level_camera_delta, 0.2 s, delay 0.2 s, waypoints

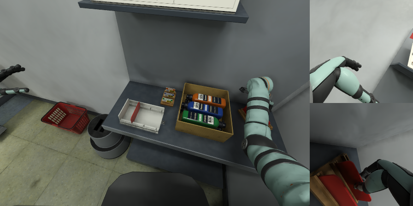R 565 540 348, 5 93 -36, 99 0 14, 0, tips 13 34 105, 18 45 105, 4 45 105. L -415 244 288, 81 2 58, 56 22 -80, 81, tips 13 10 103, 18 -89 104, 3 -89 105. Base. Head 1 48. Camera 1420, 0 79 62, 100 0 0

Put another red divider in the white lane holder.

R497471501499500500500t502516493i499491496m500494497 L500500500500500500500 B500500500
